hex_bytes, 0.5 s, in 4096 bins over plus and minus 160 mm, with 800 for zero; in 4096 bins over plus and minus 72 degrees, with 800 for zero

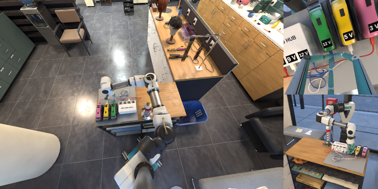R -292 966 467, 2 99 -11, -73 9 68, 4, tips 0 -4 196, 12 10 199, -5 4 199. Base. Head -42 60. Camera 1025, 0 87 49, 100 0 0

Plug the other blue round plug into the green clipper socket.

7C78317ED8097FB7FAF6880080E7FC80D80D8008058057FA7FE805801800800
